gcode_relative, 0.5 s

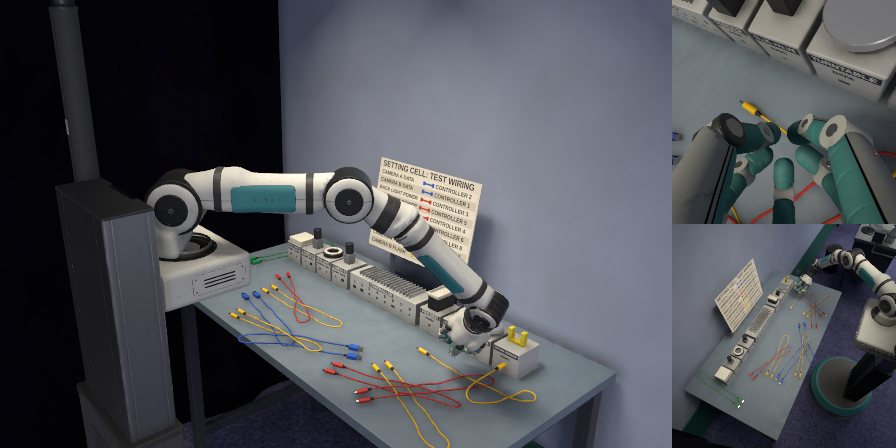R 659 -279 914, 34 59 -73, -36 -64 -68, 20, tips 0 -18 146, 17 -6 146, 11 14 147, -11 15 146, -17 -5 147. Base. Camera -474 -1174 1748, 60 73 -34, 77 -63 0

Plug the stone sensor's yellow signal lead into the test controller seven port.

G91 G1 X-6.9 Y39.6 Z-18.8 A-9.2 B5.3 C23.9 S20.8
